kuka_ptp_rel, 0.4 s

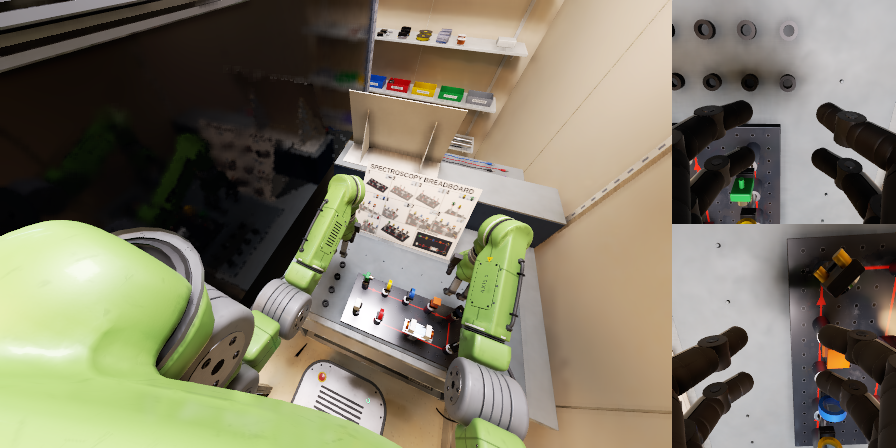R joints 0 -17 74 55 122 145 -57, 491 -197 170, 0 0 -100, -100 2 0, 47, tips 19 -32 147, 18 31 147, -18 31 146, -18 -31 147. L joints -5 -16 71 58 119 149 -56, 487 163 171, 0 0 -100, 100 -1 0, 43, tips 18 29 147, 18 -29 147, -18 -29 147, -18 29 147. Torso joints 840. Base. Camera 103 29 819, 56 24 -79, 39 -92 0

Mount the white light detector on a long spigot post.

R: PTP_REL {A1 -0.02, A2 0.67, A3 -1.80, A4 1.10, A5 -0.02, A6 0.01, A7 0.01}
R: GRIP(47.4)
L: PTP_REL {A1 0.03, A2 -1.50, A3 3.32, A4 -3.81, A5 3.46, A6 -4.34, A7 3.44}
L: GRIP(42.5)
SET_torso({t1 3.7})
